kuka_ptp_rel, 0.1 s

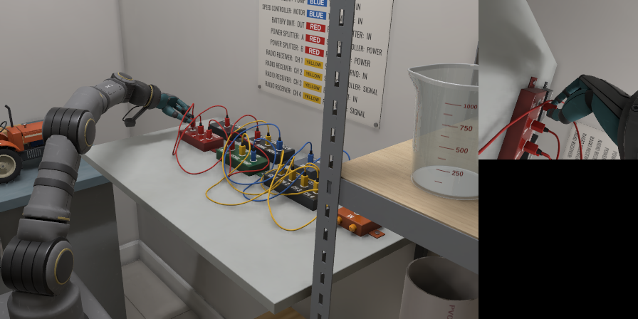R joints -41 34 6 62 -67 54 14, 586 302 56, 56 -61 -57, 76 64 6, 3, tips 12 25 104, 14 44 105, 5 38 53. Torso joints 323. Base. Camera -134 -864 511, 56 73 -39, 80 -61 0

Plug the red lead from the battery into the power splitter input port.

PTP_REL {A1 -0.04, A2 0.06, A3 -0.06, A4 0.15, A5 -0.10, A6 -0.09, A7 0.22}
GRIP(0.0)
